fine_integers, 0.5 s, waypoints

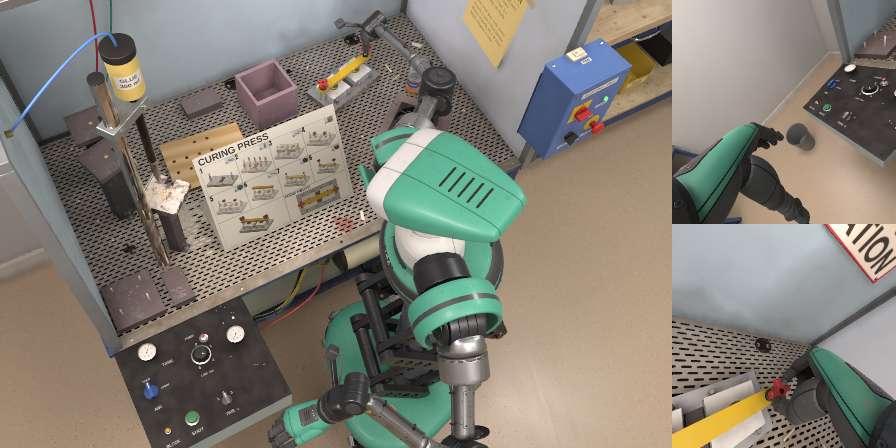R -80 -863 116, -1 0 -100, -32 -95 0, 6, tips 16 33 124, 16 61 126, 7 45 63, -10 43 56, -22 42 51. L 410 314 254, 0 0 -100, -100 0 0, 96, tips 15 12 123, 21 -106 124, 4 -106 125, -13 -107 122, -28 -104 102. Base. Camera 490 709 1758, -16 -49 -86, -97 25 4
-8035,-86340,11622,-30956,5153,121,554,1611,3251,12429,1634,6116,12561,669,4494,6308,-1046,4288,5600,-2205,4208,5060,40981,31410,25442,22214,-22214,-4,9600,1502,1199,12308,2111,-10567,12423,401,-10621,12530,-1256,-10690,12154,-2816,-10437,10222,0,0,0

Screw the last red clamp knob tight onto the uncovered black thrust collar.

-8032,-86347,11290,-30961,5158,110,0,1823,4955,11895,1860,4416,11953,668,4495,6299,-1068,4315,5594,-2156,4175,5105,40982,31415,25438,22218,-22215,-1,9600,1502,1199,12308,2111,-10567,12423,401,-10621,12530,-1256,-10690,12154,-2817,-10437,10222,0,10,2
